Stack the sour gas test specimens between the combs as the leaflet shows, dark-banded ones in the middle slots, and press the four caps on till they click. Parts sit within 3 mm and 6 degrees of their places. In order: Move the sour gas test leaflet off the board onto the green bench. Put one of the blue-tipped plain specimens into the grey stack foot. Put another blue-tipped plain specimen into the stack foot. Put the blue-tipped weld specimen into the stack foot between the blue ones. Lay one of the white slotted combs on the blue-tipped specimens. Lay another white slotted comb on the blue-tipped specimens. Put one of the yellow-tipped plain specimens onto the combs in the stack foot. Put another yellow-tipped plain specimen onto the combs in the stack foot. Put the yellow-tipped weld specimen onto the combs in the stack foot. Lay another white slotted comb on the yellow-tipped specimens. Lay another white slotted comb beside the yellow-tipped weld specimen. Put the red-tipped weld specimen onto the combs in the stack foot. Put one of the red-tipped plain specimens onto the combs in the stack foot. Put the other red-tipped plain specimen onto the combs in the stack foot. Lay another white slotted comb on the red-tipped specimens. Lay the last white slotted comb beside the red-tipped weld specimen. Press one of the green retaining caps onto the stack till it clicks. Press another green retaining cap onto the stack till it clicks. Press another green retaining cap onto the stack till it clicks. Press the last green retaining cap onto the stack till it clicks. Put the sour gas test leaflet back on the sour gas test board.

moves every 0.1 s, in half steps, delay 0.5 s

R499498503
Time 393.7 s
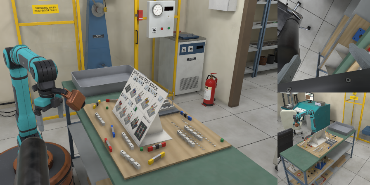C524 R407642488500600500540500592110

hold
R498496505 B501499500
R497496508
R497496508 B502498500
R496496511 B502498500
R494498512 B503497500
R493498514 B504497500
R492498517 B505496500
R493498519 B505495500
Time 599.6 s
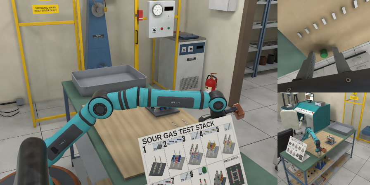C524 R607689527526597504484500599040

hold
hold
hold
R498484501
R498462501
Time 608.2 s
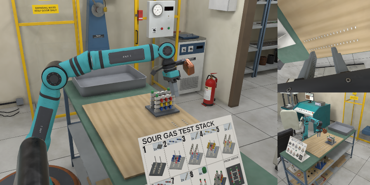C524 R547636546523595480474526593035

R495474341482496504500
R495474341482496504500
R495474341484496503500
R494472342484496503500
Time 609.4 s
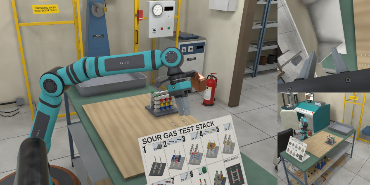C524 R546625473521589459465546581035

hold
hold
hold
hold
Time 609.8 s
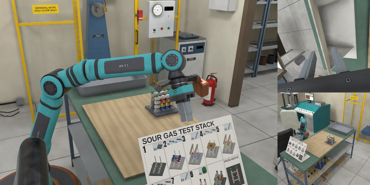C524 R546624462521587456463549579035

hold
R496498502
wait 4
R496508491
R494520483
R497536475
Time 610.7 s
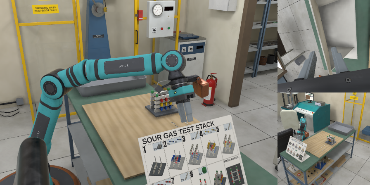C524 R546624462521587455463549579035

R502546472
R508548474
R509544476498500501500
R506528484
hold
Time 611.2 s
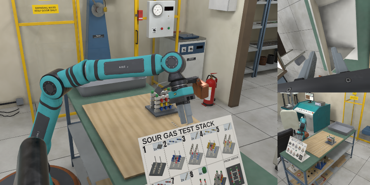C524 R545626460521587455463549579035

hold
hold
R497498499499500498466
hold
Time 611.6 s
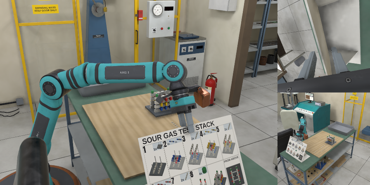C524 R547634456521587455463550579035

hold
R498496501
R498494501
R498474501500500500500
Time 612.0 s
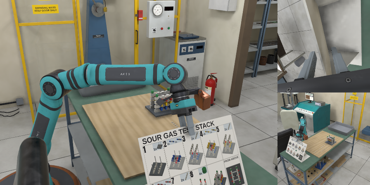C524 R547635456521587455463550578035

R498448501
R496418502
R495402504499502498500
R492404517502508499500
R489418532504514500500
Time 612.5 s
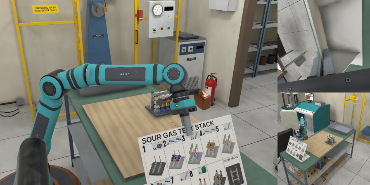C524 R547635455521587455463550578003

R483442552507524501500
R476460571509532500500
R468472586512540501500
R464478592513544500500
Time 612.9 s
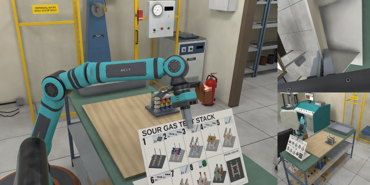C524 R547626456520587455463549579003

R461482596513546500500
R457482596513546500500
R451482598513548500500
R446482596513548500500
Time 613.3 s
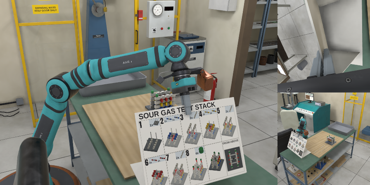C524 R545616462514589457472546584003

R441484599514548498500
R436484599514548498500
R428484600515548495500
R426486601515548495500
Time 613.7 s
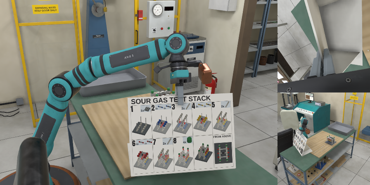C524 R539613477504592461493539592003

R421486604514548493500
R415488606514548493500
R411488611512550492500
R406488615514550491500
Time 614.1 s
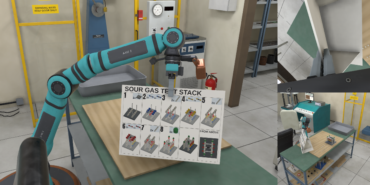C524 R531611492494595469518531593003

R403490619514550491500
R401490622513550490500
R401492622511548490500
R400492625510546489500
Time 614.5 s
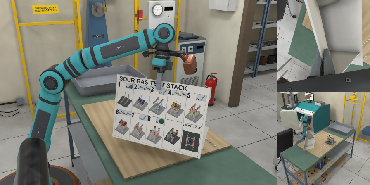C524 R519609508491597479543523588003

R402494626510546489500
R404496625509544487500
R412500617508540489500
R422506601506534490500
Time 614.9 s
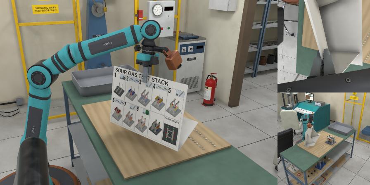C524 R505608526491599489566514574003

R439528577506526493500
R457550554505518496500
R474564530
R486562513
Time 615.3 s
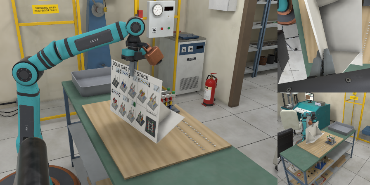C524 R491608546495600496583506555003

R494544505
hold
hold
hold
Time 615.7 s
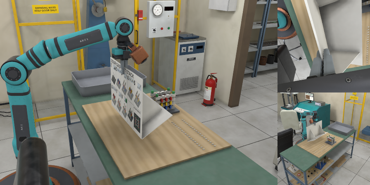C524 R480611559500600499591501541003

hold
hold
hold
R496496497501500497500
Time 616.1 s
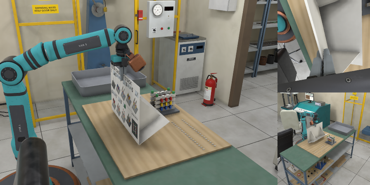C524 R479620561499600500592501540003

hold
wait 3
R497498499
R497502499
R497506499
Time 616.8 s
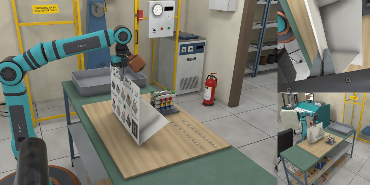C524 R479620561500600500592500540003

R497508499
R497510499
R497510499
R497510499
R497510499
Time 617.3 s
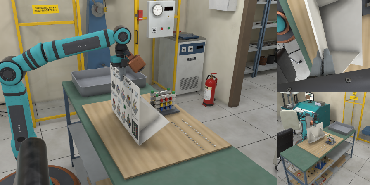C524 R479620561500600500592500540003

R497510499
R497510499
R497510499
R497496499
